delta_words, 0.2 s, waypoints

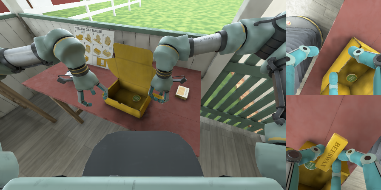R 82 385 315, 0 100 1, -47 1 -88, 22, tips 0 -26 147, 9 13 143, -9 12 142. L -228 363 300, 0 100 0, -57 0 82, 64, tips 0 40 147, 34 -20 147, -35 -20 147. Base. Head 0 49. Camera 512, 0 75 66, 100 0 0

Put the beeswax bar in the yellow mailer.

R left 65 down 1 near 18 ccw 1 close 15t500516494i496491497m504491497 L right 0t500500500i500500500m500499500 B500500500 E500499
